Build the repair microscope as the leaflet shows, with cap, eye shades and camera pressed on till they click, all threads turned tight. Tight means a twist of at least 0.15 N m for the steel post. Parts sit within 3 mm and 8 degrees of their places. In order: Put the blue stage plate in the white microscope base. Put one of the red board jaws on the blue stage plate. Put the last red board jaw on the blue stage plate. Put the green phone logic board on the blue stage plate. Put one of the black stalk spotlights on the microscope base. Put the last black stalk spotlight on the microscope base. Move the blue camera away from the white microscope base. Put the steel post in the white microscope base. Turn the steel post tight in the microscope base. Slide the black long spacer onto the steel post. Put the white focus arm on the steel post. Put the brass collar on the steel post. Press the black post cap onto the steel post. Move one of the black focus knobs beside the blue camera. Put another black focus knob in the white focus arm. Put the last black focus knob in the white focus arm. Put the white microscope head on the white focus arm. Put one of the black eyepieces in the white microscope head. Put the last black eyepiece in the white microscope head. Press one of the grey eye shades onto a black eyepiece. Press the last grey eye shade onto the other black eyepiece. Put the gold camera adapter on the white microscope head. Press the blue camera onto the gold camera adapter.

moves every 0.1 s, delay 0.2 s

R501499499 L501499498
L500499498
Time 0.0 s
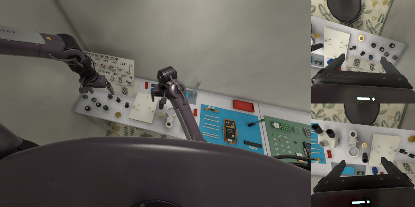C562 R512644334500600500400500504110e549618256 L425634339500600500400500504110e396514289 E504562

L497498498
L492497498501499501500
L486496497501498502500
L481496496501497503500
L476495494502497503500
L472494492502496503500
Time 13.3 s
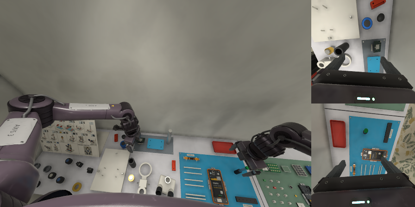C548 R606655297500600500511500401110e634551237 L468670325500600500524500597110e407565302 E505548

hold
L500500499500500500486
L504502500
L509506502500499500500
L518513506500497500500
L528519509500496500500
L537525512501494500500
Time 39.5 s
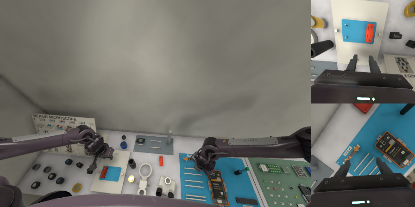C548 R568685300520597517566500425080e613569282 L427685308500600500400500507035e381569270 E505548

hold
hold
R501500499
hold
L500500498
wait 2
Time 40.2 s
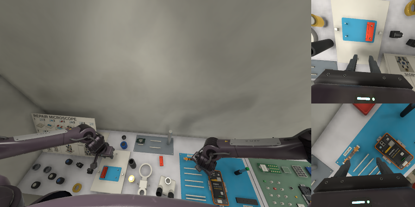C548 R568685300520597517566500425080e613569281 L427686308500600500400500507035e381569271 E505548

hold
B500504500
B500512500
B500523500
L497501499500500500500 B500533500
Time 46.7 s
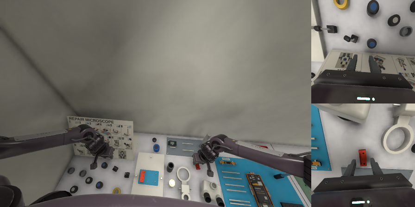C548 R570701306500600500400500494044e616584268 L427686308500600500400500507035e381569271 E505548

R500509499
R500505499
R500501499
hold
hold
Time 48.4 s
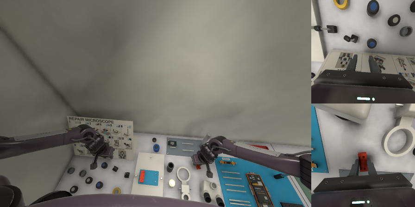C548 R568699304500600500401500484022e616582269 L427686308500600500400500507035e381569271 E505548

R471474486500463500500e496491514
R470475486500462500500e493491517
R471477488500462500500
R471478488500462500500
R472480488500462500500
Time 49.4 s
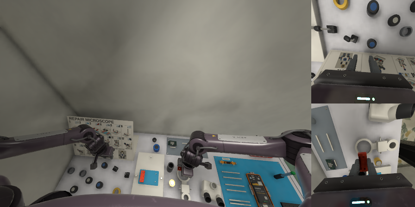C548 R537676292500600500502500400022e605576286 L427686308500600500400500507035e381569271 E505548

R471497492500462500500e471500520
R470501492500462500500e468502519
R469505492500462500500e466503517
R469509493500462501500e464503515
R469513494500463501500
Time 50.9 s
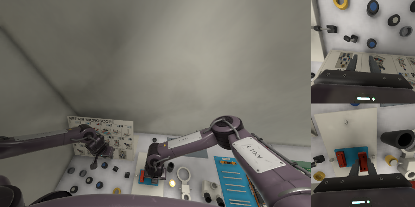C548 R501692284500600500600500493022e563584299 L427686307500600500400500507035e382569271 E505548

hold
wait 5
R501500499
hold
hold
hold
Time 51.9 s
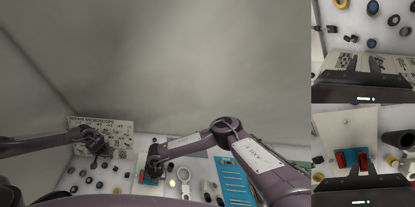C548 R501693284500600500600500493022e563584299 L427686307500600500400500507035e382569271 E505548

hold
hold
hold
R502499499
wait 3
R501501499
R501502499501500500500
R501504499
R501504499
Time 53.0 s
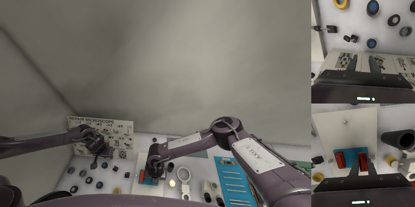C548 R502693284500600500600500493022e563585299 L427686307500600500400500507035e382569271 E505548

R501504499
R501504499
R501505499
R502505499
R502504499
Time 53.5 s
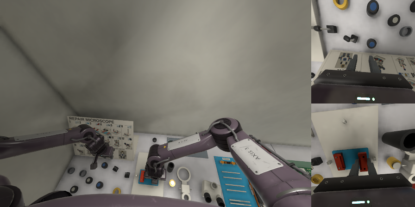C548 R502696284500600501600500493022e563586298 L427686308500600500400500507035e382569271 E505548

R502504499
R502505499
R501505499
R502503499
hold
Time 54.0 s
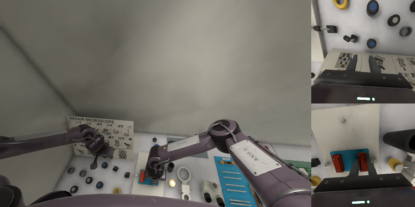C548 R502699284500600501600500493022e562587298 L428686308500600500400500507035e382569271 E505548

R503500499
hold
hold
R501499499500500500500 L501497499
hold
hold
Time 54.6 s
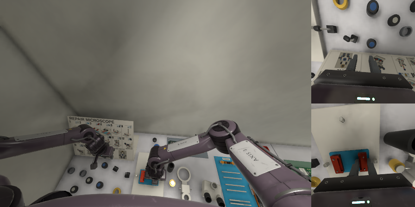C548 R502699284500600500600500493022e562587298 L428685307500600500400500507035e382569271 E505548

hold
L500497499
hold
hold
hold
R501499499500500500512
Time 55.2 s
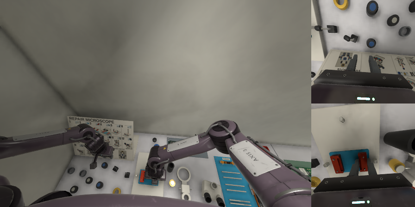C548 R502699284500600500600500493022e562587298 L427685308500600500400500507035e382568270 E505548

hold
hold
hold
hold
R501495499
R502490499
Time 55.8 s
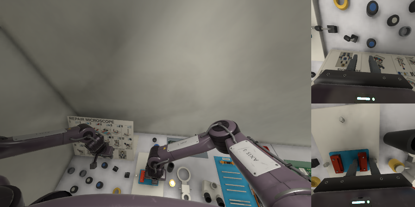C548 R502699284500600500600500493034e562587298 L427685308500600500400500507035e382568270 E505548

R502484499
R502481500501500500500
R502486502
R503492508501500500500
R508496526504500500500
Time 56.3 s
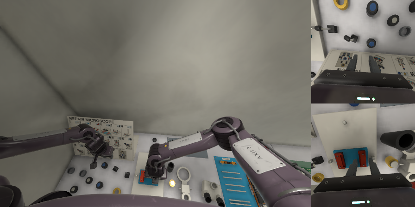C548 R502692285500600501600500493034e564584299 L427685308500600500400500507035e382568270 E505548

R514499542507501499500 L501499499
R519501550508501499500
R523502552508501499500
R527502550509501499500e511487504
R530502548509501499500
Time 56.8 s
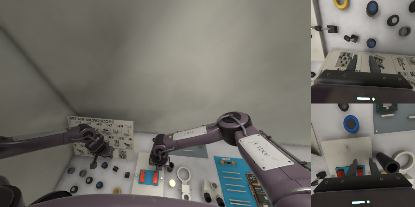C548 R509692307502599513600499492034e569579301 L427685308500600500400500507035e382568270 E505548

R532502547509501499500
R533501544509501499500
R531500539508501500500e519500495
R528501534507501500500e517503494
R523504525506500500500
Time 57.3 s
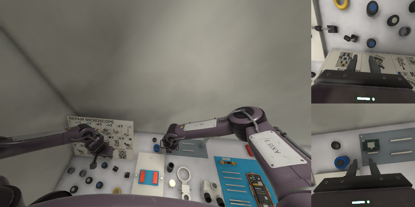C548 R525692333503596528599500490034e578574301 L427684307500600500400500507035e381568270 E505548

R515506516504500500500
R507508508
R502507502
hold
R501501498
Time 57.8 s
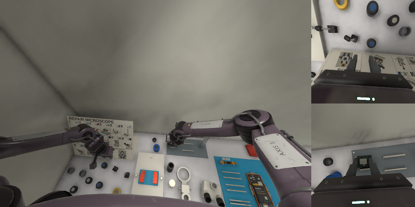C548 R532696342503594534599500489034e580576300 L427684307500600500400500507035e381568270 E505548

hold
hold
hold
hold
hold
R501499499501500500540
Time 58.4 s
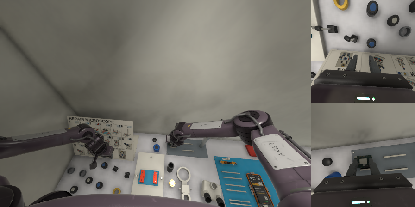C548 R532697341503594534599500489034e580576300 L427684307500600500400500507035e381568270 E505548

R501499499501500500540
R501499499500500500540
R501499499500500500540
R501499499500500500528
hold
hold
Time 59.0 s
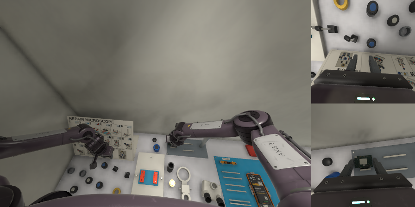C548 R532696341503594534599500490073e580576300 L427684307500600500400500507035e381568270 E505548

hold
R501500499
R500503499
R500507498e497510496
R500511498e498515494
R501513499500500499500e495514495
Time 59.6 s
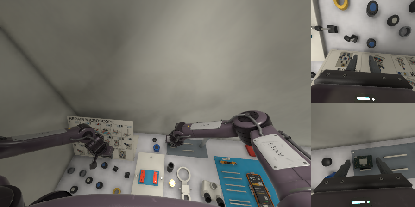C548 R532698341504594534599500490079e580578299 L427685307500600500400500507035e381568270 E505548

R501512498
R501507499
R501503499
hold
hold
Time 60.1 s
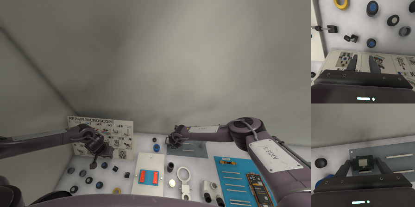C548 R532703341505594534599499489079e578583297 L427684307500600500400500507035e381568270 E505548

R501499499500500500497
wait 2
R500499499501500501497
R500499499501500501497
R501499499500500500500
R501499499500500500497
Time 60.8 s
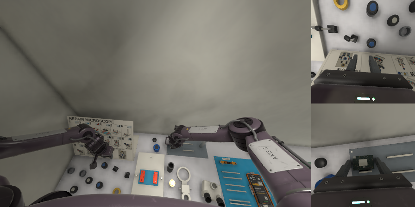C548 R532703341504594534599500489073e579583297 L427685307500600500400500507035e381568270 E505548

hold
R501500499500500500497
hold
R501499499500500500497
hold
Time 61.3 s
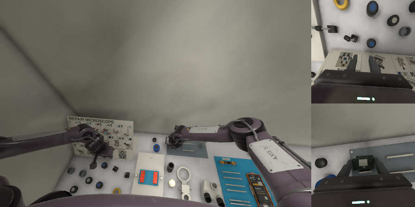C548 R532704341504594534599499489067e578583297 L427684307500600500400500507035e381568270 E505548

R501499499500500500497
hold
R500499499500500500497
R500497498502500500500
R501494497504500500500
R501494496507499500500
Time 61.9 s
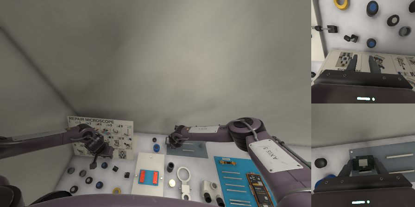C548 R532703341504594534599499489064e579582297 L427684307500600500400500507035e381568270 E505548

R501496495511497499500
R500498494513497499500e507506494
R500498493513498499500e509510491
R501501494510498499500e505510492
R501505497506499500500e501509494
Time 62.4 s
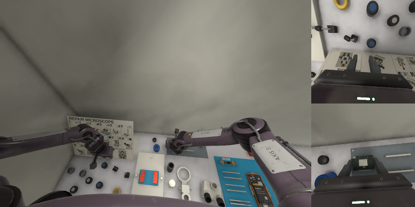C548 R532701339504586550600500493064e583584295 L427685307500600500400500507035e381568270 E505548

R500505499e499507496
hold
hold
hold
R501499498500500500507
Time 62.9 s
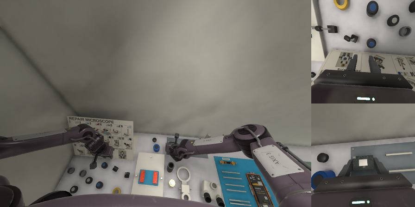C548 R532703338503582557600500494064e583587293 L427685307500600500400500507035e381568270 E505548

hold
hold
hold
R501498499
R501493499
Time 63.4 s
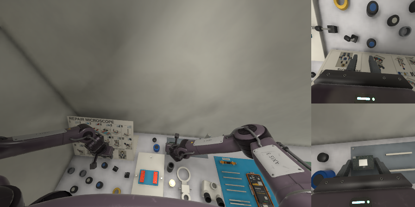C548 R532703338503582557600500494071e583587293 L427685307500600500400500507035e381568270 E505548

R501488499500499499500
R501483499497494497500
R501482499494488493500
R501488499490480489500e499486508
R501495499487473486500e496489507
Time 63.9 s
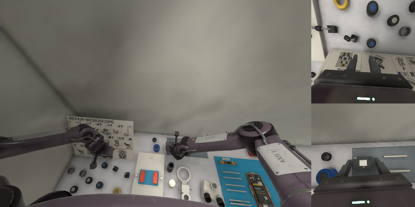C548 R531696338503586552599492508071e586581295 L427685307500600500400500507035e381568270 E505548

R501498499486469486500e491489509
R501498498485467487500e491491508
R500498498485466488500
R501498498486466490500e488493507
R500497498486466492500e488495506
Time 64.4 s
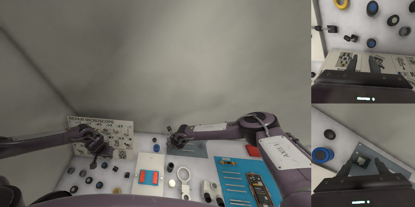C548 R531695338501596528572479567071e582575300 L427685307500600500400500507035e381568270 E505548

R501497498486466494500
R501497498487467496500e487498505
R501498499489471498500e490505501
R501502497491476499500e490507500
R501504498493482500500
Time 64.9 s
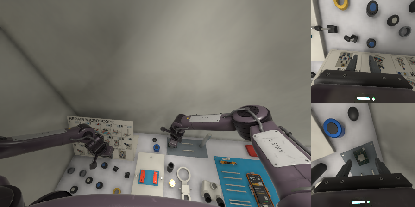C548 R532694337500600507524493597071e577573302 L427685307500600500400500507035e381568270 E505548

R500506498496490500500
R501507499
R501505499
hold
hold
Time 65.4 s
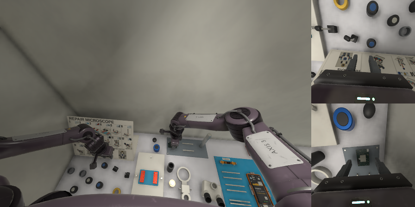C548 R532697337500600500506500600071e573575302 L427685307500600500400500507035e381568270 E505548

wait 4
R501502498500500500497
R501506498
R501511498
R501514499
R501513499500500500497
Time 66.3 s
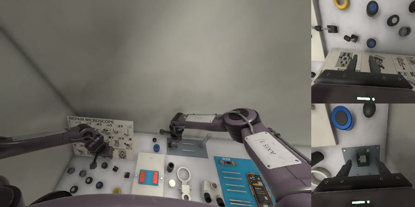C548 R532699337500600500506500600068e571577301 L427685307500600500400500507035e381568270 E505548

R501508499
hold
hold
hold
hold
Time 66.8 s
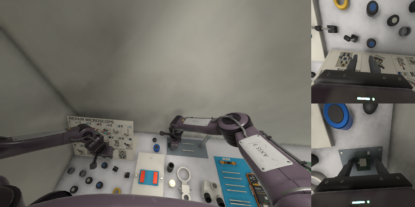C548 R532704337500600500506500600065e569580300 L427685307500600500400500507035e381568270 E505548

R501500499500500500497
hold
hold
R501499499501500500497
R501499499501500500497
hold
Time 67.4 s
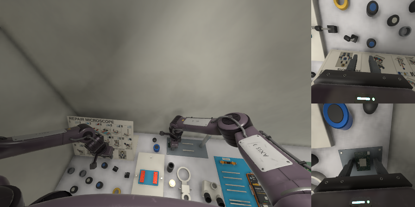C548 R532704337500600500506500600061e569580300 L427685307500600500400500507035e381568270 E505548

R501499498500500501497
hold
R501499499500500500497
hold
R500499499500500500497
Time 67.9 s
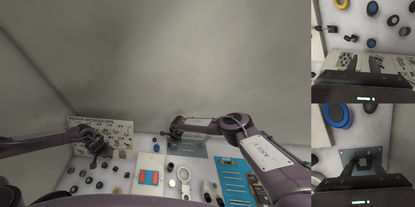C548 R532704337500600500506500600053e569580300 L427685307500600500400500507035e381568270 E505548

hold
R501499498500500500497
hold
R501499499500500500497
hold
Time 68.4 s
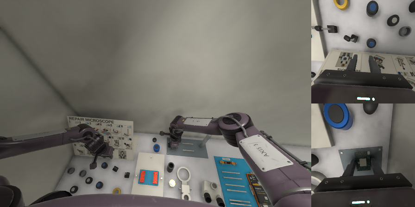C548 R532704337500600500506500600047e569580300 L427685307500600500400500507035e381568270 E505548

R501499499500500500497
hold
R501498499500500500497
R501493499
R499487497
R493485488
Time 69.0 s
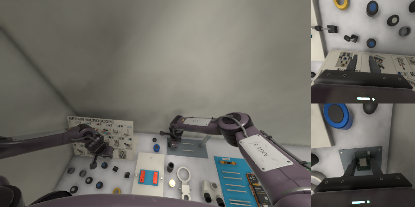C548 R532702337500600500506500600043e570580301 L427685307500600500400500507035e381568270 E505548

R484485476
R474487466
R468489457
R464490454
R463490454
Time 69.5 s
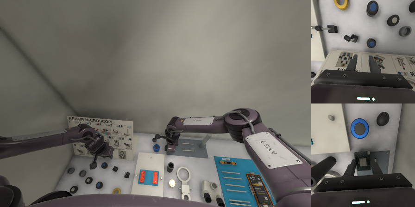C548 R521696323500600500506500600043e572576302 L427685307500600500400500507035e381568270 E505548

R463491453
R464492454
R465493456
R468494458
R474496464
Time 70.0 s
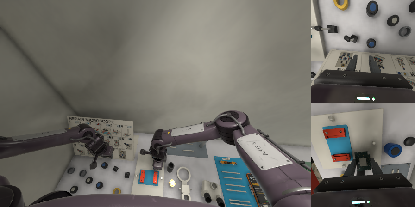C548 R501691298500600500507500600043e563580301 L427685307500600500400500507035e381568270 E505548

R480498471
R488503482
R494508491
R499510497
R501508498
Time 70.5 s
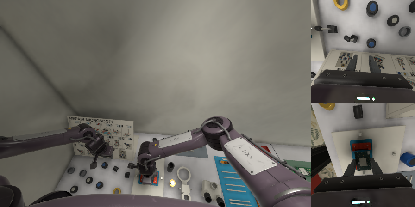C548 R492692285501600500507500600043e555585299 L428685308500600500400500507035e382568270 E505548

R501505499
R501503499
R501502499
hold
hold
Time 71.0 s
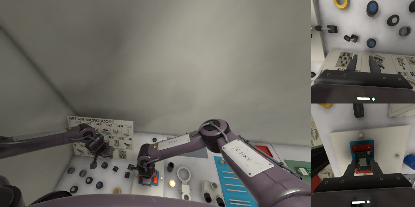C548 R492695285500600500506500600043e554587298 L427685308500600500400500507035e382568270 E505548

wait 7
R501500499501500501500
R501501500
R502502500
R501504499
R501505498
